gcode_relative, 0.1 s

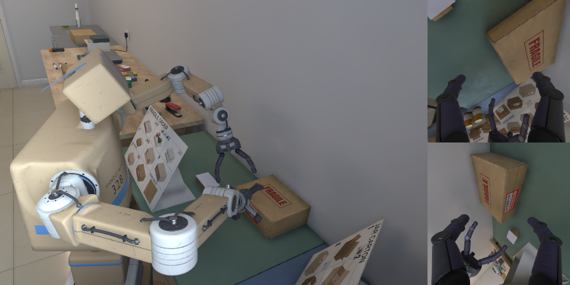R 526 -48 987, 45 67 -59, -59 -27 -76, 109, tips 0 -63 146, 0 62 146. L 504 112 986, 30 -31 -90, 95 0 31, 125, tips 0 71 146, 0 -70 146. Base. Camera 302 -856 1684, 10 86 -50, 100 -8 5

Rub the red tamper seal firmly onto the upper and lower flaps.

M2
